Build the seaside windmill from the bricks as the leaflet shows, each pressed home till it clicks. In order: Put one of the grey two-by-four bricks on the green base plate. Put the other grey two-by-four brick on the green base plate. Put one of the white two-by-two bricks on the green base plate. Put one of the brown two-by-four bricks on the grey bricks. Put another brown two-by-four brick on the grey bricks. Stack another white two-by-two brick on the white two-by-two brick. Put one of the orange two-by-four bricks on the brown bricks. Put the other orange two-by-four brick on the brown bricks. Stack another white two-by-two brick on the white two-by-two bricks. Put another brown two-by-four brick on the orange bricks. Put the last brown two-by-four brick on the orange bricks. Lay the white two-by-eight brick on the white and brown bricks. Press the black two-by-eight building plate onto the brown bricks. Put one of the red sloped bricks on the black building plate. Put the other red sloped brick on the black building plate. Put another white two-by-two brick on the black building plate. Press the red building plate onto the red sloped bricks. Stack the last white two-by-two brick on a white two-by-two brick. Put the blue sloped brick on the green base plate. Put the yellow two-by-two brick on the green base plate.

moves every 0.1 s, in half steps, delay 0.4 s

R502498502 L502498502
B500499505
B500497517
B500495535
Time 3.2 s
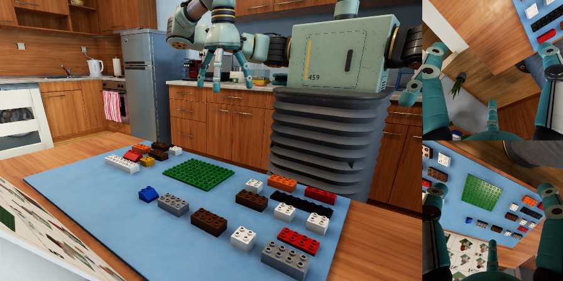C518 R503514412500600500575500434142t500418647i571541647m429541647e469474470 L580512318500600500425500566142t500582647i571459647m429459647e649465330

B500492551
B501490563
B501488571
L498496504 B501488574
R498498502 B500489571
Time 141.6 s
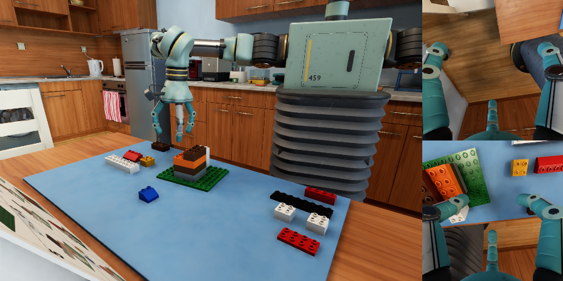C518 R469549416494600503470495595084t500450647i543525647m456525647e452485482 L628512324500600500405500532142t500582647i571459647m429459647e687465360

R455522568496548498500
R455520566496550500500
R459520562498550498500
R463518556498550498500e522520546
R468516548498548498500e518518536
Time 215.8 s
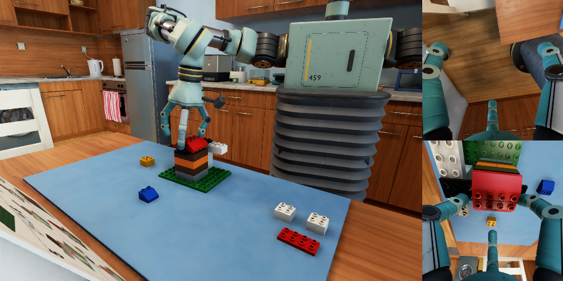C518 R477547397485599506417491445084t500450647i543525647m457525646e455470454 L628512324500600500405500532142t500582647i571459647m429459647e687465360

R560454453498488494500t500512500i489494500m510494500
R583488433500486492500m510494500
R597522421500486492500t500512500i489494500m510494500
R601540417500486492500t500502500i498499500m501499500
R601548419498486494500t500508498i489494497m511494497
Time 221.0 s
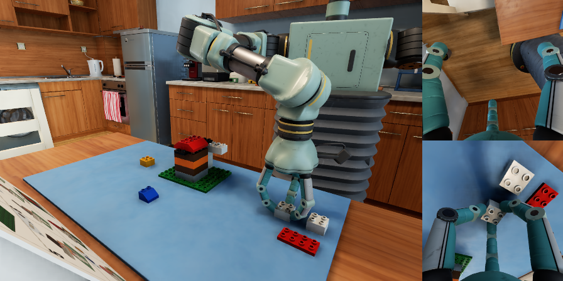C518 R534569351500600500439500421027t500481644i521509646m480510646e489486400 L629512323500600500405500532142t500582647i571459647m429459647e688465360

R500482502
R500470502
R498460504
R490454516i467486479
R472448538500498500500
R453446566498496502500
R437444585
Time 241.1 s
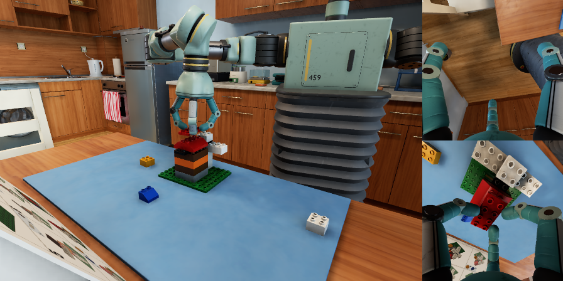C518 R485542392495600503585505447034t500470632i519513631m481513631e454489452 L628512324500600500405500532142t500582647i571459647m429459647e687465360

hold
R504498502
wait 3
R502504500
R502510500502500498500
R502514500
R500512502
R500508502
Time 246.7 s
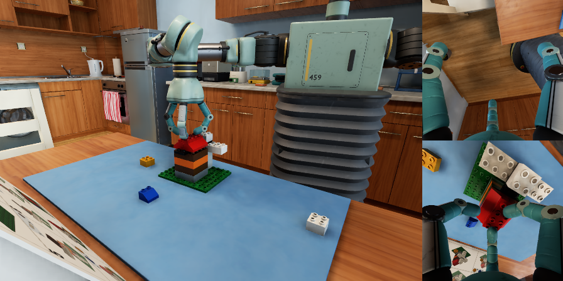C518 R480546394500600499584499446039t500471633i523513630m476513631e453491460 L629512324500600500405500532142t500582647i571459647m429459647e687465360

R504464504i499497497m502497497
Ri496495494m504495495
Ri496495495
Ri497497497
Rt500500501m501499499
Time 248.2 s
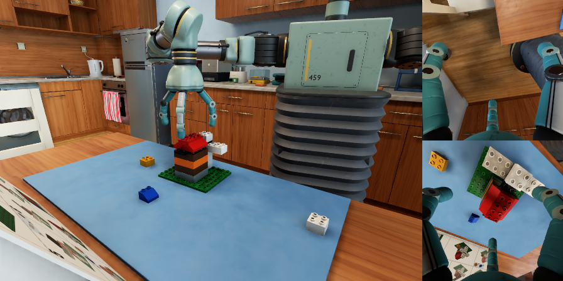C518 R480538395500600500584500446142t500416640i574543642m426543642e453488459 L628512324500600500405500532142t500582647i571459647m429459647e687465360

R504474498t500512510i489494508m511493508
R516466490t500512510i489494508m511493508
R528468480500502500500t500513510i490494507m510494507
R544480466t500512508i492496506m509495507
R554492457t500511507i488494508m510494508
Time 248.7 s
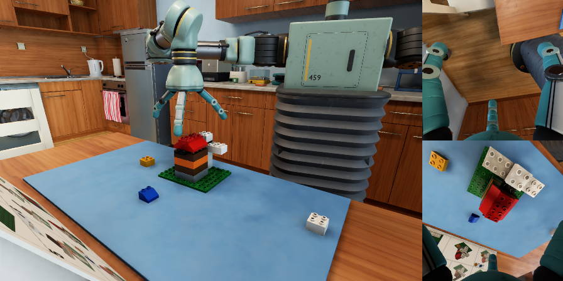C518 R480538395500600500584500446142t500392628i595554629m405555629e453488459 L628512324500600500405500532142t500582647i571459647m429459647e687465360

R562506451500502500500t500511506i489494507m510494507
R566514451t500508504i490494506m511494506
R566520451t500507503i491495504m511494504
R566522451498502500500t500505501i492495502m509495502
R564524451t500505501i488493501m511493501
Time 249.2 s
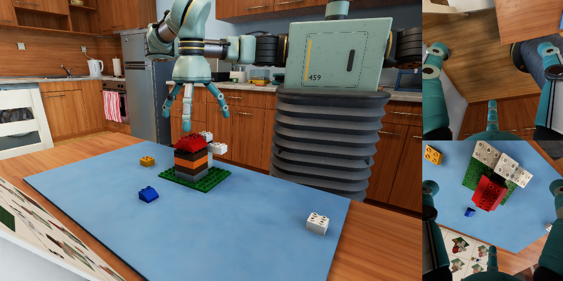C518 R487533389500600500584500445142t500412643i578545642m422545642e455486448 L629512324500600500405500532142t500582647i571459647m429459647e687465360

R565524449t500505500i490494500m510494500
R565524449500502500500t500507500i490494500m510495500
R565524449t500510500i491494500m509495500
R564524451500502500500t500509500i490494500m510495500
R564524451t500509500i490494500m509494500
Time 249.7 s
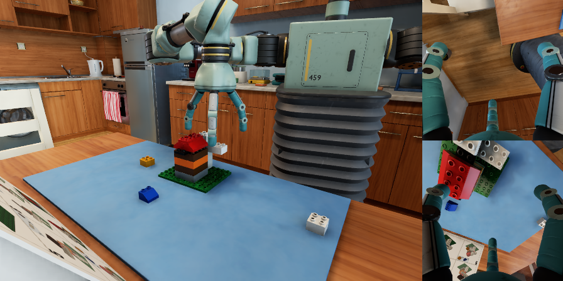C518 R501538378500600500583500444132t500423647i562536647m438536647e461490433 L629512324500600500405500532142t500582647i571459647m429459647e688465360

R564524451498502500500t500508500i490495500m509494500
R564524451498502500500t500508500i490494500m510494500
R564524451t500509500i490494500m510494500
R564524451500502500500t500509500i490494500m510494500
R564524451t500509500i490494500m511494500
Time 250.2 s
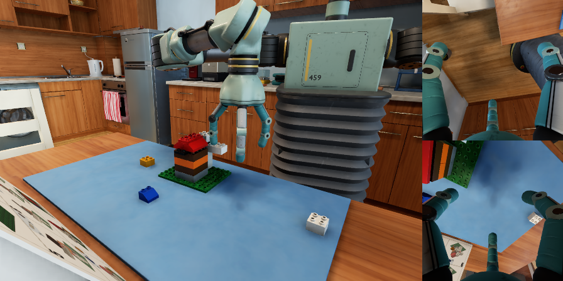C518 R515544367500600501582501443101t500436647i548528647m452528647e470494418 L629512324500600500405500532142t500582647i571459647m429459647e688465360

R564524451500502500500t500509500i489494500m511494500
R562524451t500510500i495497500m505497500
R562524451498502500500t500512500i495497500m505497500
R560526455t500512500
R556526457t500506499m502499499
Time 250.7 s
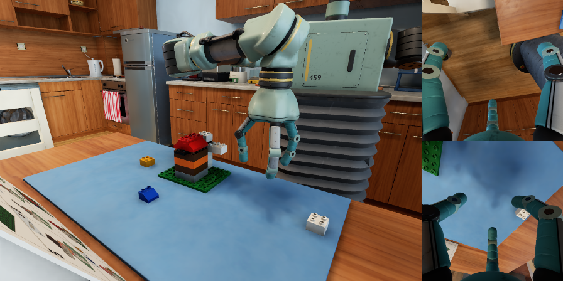C518 R527549358500600501582501442074t500448647i536520647m464520647e479497408 L629512324500600500405500532142t500582647i571459647m429459647e688465360

R548526462498502500500t500507498i489494496m511494496
R540526468t500504500i499500500m501500500
R528526478t500506499i493496498m507496498
R518524488500502498500t500512497i488493495m512493495
Rt500501500i503502501m497502501
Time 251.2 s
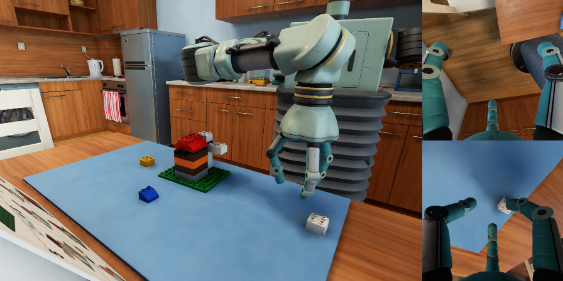C518 R541555347500600501581501441051t500464647i528516647m472516647e494501397 L629512323500600500405500532142t500582647i571459647m429459647e688465360

R502506500i507504502m493504502
hold
R500498502
hold
hold
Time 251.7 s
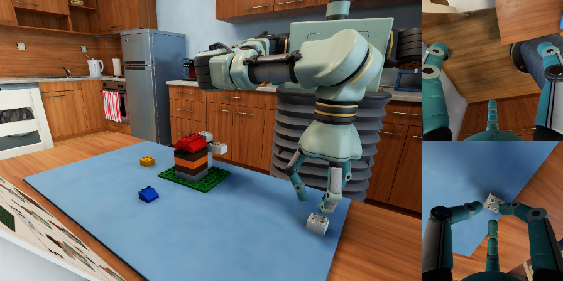C518 R546560342500600500580500440032t500473645i519511644m481511644e499504395 L629512323500600500405500532142t500582647i571459647m429459647e688465360

hold
hold
R496496504
hold
hold
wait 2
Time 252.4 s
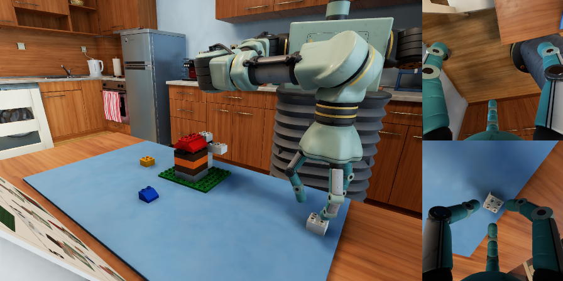C518 R546560342500600500580500440047t500469646i527516647m473516646e499504395 L629512323500600500405500532142t500582647i571459647m429459647e688465360

R500516504
R498534504
R498544504
R498538502
R500528502
R500520502
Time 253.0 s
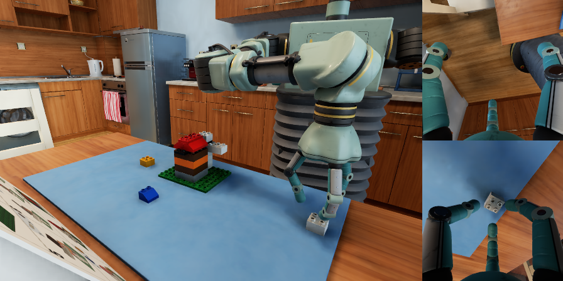C518 R546562343500600500580500440047t500469646i527516647m473516646e499505395 L629512324500600500405500532142t500582647i571459647m429459647e688465360

R500510502
hold
hold
hold
Rt500503500i497498500m503498500
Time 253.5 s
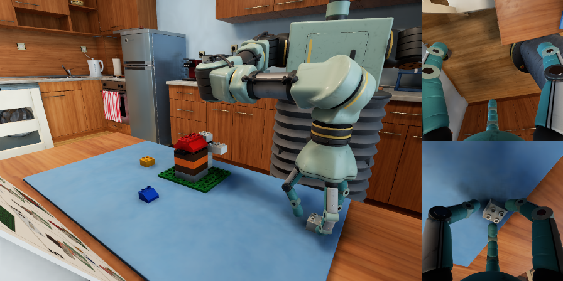C518 R546569342500600500580500440047t500469646i527516647m473516646e499510396 L629512323500600500405500532142t500582647i571459647m429459647e688465360

Rt500511500i490494500m510494500
Ri490494500
Rt500511500i490494500m510494500
Rt500502498i493497496m506497496
Rt500509494i482491489m518491489
Rt500518488i471485480m529485480
Rt500520488i470485479m530485480
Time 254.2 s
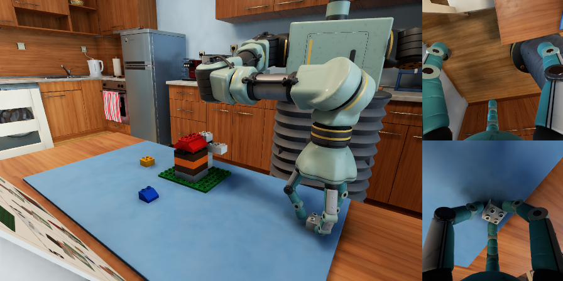C518 R546569342500600500580500440032t500478646i522512648m478511647e499510396 L629512323500600500405500532142t500582647i571459647m429459647e688465360

Rt500519490i470486481
Rm530487481
hold
hold
R500488504
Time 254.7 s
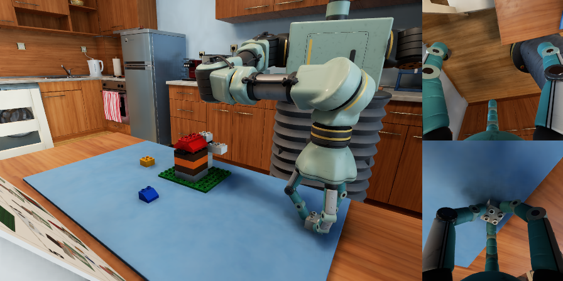C518 R546569342500600500580500440027t500481644i520510645m479509645e499510396 L629512323500600500405500532142t500582647i571459647m429459647e688465360

R500478504
R498464502
R496456506
R480450526
R459448552
R437448575498498500500
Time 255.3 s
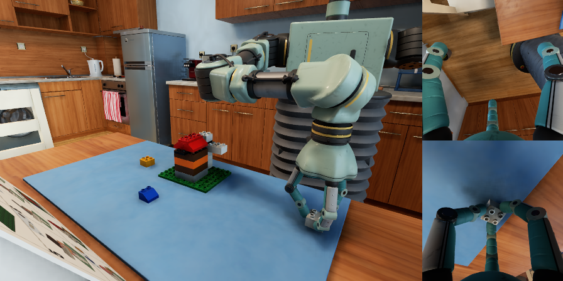C518 R546567343500600500580500440027t500481644i520510645m479509645e499508395 L629512323500600500405500532142t500582647i571459647m429459647e688465360

R425450589
R419456597500496498500
R417458601
R417458601500496498500
R419456601
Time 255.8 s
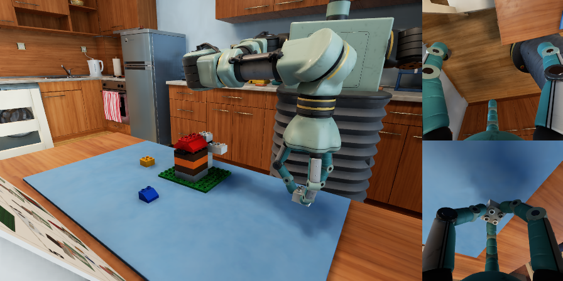C518 R538557352500600499581499441027t500481644i520510645m479509645e487503402 L629512323500600500405500532142t500582647i571459647m429459647e688465360

R419458601500496498500
R419458601
R417458601500496498500
R417458601t500517491i470487481m531488481
R417458601500498498500
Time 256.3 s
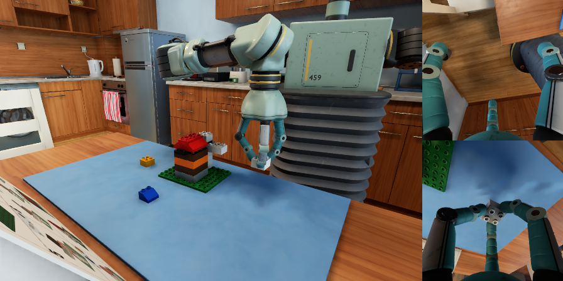C518 R520548373501600499582498443027t500481644i520510645m479509645e468498421 L629512324500600500405500532142t500582647i571459647m429459647e688465360

R419460599500498498500
R423464595500498498500
R429470587498496498500
R443486571
R459500554
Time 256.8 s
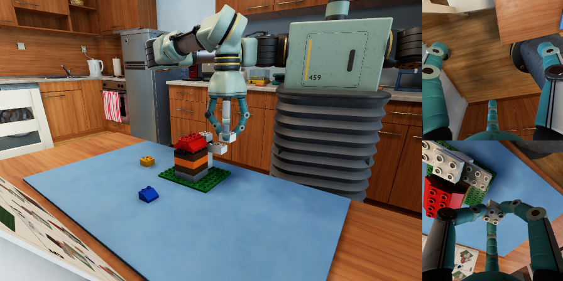C518 R503540393503600498583496444027t500481644i520510645m479510645e455493447 L629512324500600500405500532142t500582647i571459647m429459647e688465360

R478506530500498500500
hold
hold
R502498502
hold
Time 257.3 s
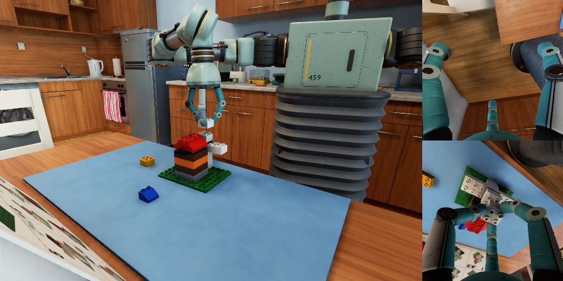C518 R491537407504600497584495446027t500481644i520510645m479510645e452490467 L628511324500600500405500532142t500582647i571459647m429459647e687465360

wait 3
R502498500
R504498500
Ri469488481
hold
hold
R502504500m532488480
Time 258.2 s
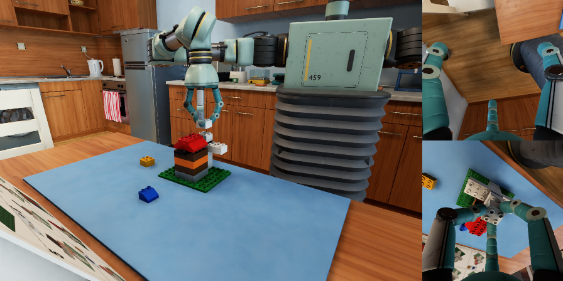C518 R491538407504600497584495446027t500481644i520510645m479510645e452490468 L628512324500600500405500532142t500582647i571459647m429459647e687465360

R504512498502498502500
R504516498
R502516500
R500510502
R500506504
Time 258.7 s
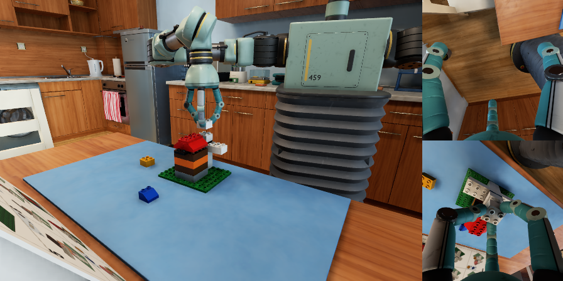C518 R491539407504600497584495446027t500481644i520510645m479510645e452491467 L628512324500600500405500532142t500582647i571459647m429459647e687465360

hold
R502500502
R502500500
R502502500
hold
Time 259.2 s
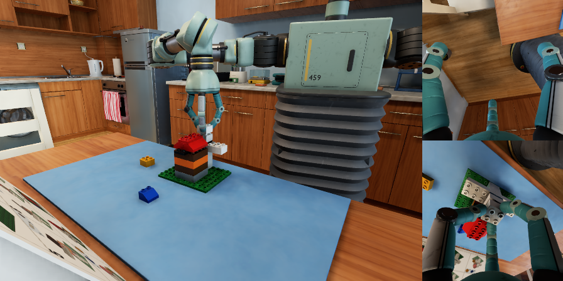C518 R491541407503600498585496447027t500481644i520510645m479510645e452492467 L628512324500600500405500532142t500582647i571459647m429459647e687465360

Rt500516492m532489480
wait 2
R502502502
R502506502
R502510502
R502514502
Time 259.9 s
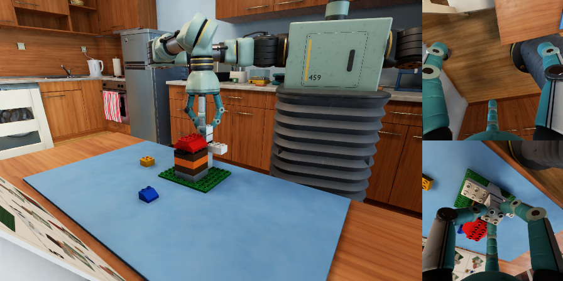C518 R491542407503600498585496447027t500481644i520510645m479510645e452492467 L629512324500600500405500532142t500582647i571459647m429459647e687465360

R502516502
R500518502
R502516502
hold
Rt500517491i471485481m529485482
hold
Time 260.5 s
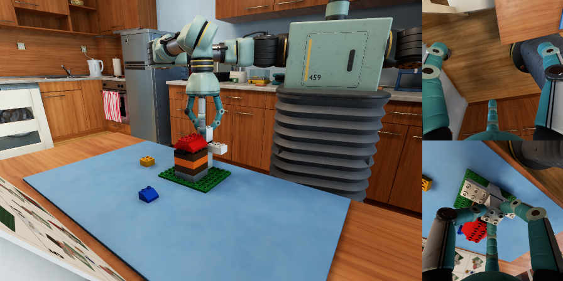C518 R491543407503600498585496447027t500481643i520510645m480510645e452492467 L629512324500600500405500532142t500582647i571459647m429459647e687465360

hold
R500504502
R500496502t500514494i477489488m523489488
R500494502t500505498i492496497m508496497
Rt500499500i501500500m499500500
Rt500498500i501501500m499501500
Rt500497500i502501500m498501500
Rt500497500i502501500m498502500
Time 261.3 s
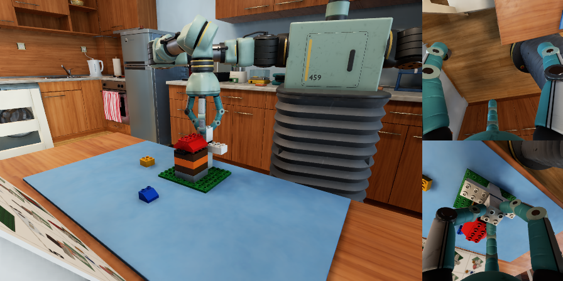C518 R491543407503600498585496447027t500481644i521509645m479509645e452492467 L629512324500600500405500532142t500582647i571459647m429459647e687465360

hold
hold
Rt500497501i501502500m498502500
Rt500495502i502503501m498503501
Rt500494502i502503501m498503501
